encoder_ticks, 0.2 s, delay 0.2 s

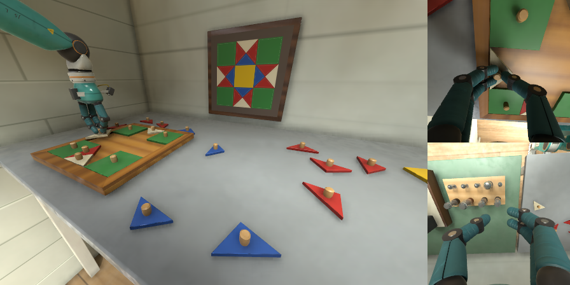R joints 99 116 -64 93 109 -104 -84, 375 -541 297, -1 0 -100, 0 100 0, 28, tips 0 -23 145, 12 22 147, -12 22 147. L joints 85 101 -91 80 -70 65 -93, 433 600 50, 1 0 -100, 5 -100 0, 4, tips 0 12 145, 12 -9 147, -12 -10 147. Torso joints 423. Base. Camera 184 41 209, 82 40 -41, 44 -90 0
3177,3362,1317,3110,3288,861,1092,28,0,-23,145,12,22,147,-12,22,147,3020,3198,1014,2954,1249,2783,987,4,0,12,145,12,-9,147,-12,-10,147,423,0,0,2048

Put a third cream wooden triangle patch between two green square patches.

3177,3362,1317,3110,3288,861,1092,29,0,-24,145,12,23,147,-12,23,147,3006,3187,1011,2942,1254,2767,981,0,0,9,145,12,-7,146,-12,-7,145,423,0,0,2048
